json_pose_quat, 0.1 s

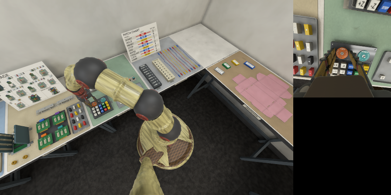R 608 302 47, 0 0 -100, 5 -100 0, 50. Camera 29 157 885, 35 -28 -89, -62 -79 1
{"arm": {"position": [0.608, 0.302, 0.047], "rotation": [0.000, -1.000, -0.027, 0.002], "gripper": 0.050}}

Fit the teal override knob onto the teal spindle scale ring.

{"arm": {"position": [0.608, 0.300, 0.057], "rotation": [0.000, -0.999, -0.038, 0.003]}}
